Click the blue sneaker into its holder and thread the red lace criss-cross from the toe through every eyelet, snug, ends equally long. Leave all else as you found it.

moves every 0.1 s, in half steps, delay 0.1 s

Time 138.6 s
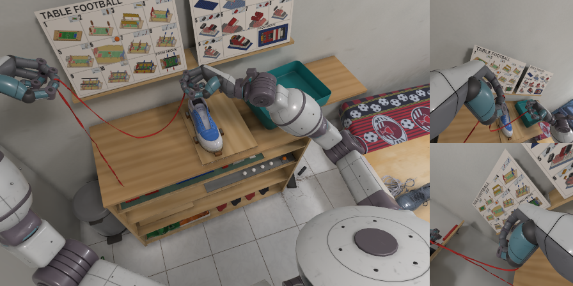C557 R472657400412514455455500589000t524550633i529564635m509556578e621722389 L408615363581550530534503406000t525451633i529436635m509444578e408686274

L500516500498500506500
L498534499498500512500
L492542499498500512500
L482542498497500508500
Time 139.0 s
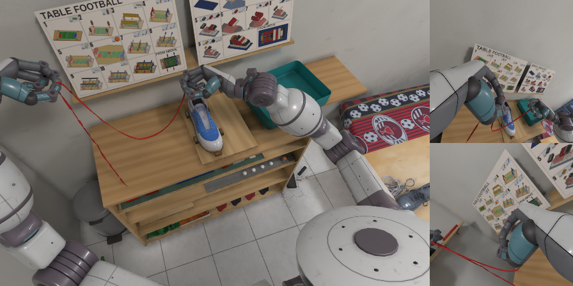C557 R472657400412514455455500589000t524550633i529564635m509556578e621722389 L408618363579554530534503406000t525451633i529436635m509444578e407687272

L469544497
L463546497499500502500
L460548500
L461546507
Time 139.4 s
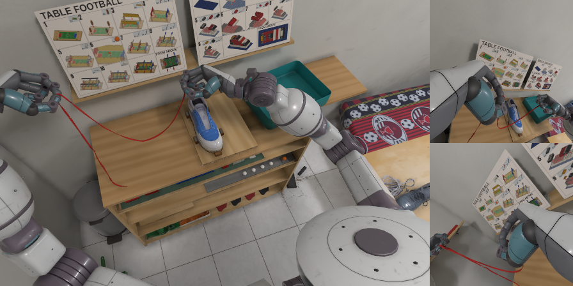C557 R472657400412514455455500589000t524550633i529564635m509556578e621722389 L402627363577557529534503406000t525451633i529436635m509444578e407691269

L467546516
L473546522
L484548528
L495548532
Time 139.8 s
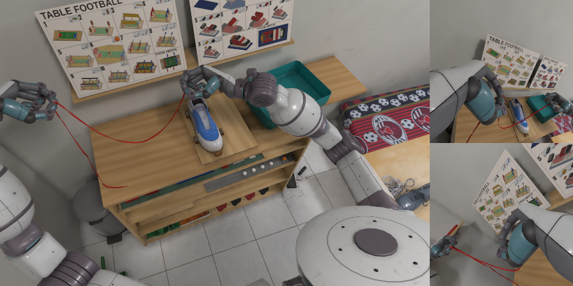C557 R472657400412514455455500589000t524550633i529564635m509556578e621722389 L395637366577557529533504406000t525451633i529436635m509444578e407695268

L506546536499500502500
L516548538
L531556537
L545568535
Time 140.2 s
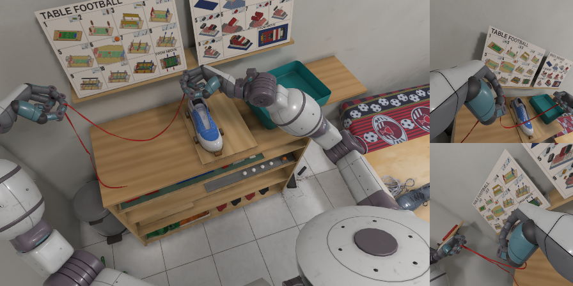C557 R472657400412514455455500589000t524550633i529564635m509556578e621722389 L395647373576558529533504406000t525451633i529436635m509444578e408700270

L554574532
L561578532
L564580534499500504500
L568586535497500509500
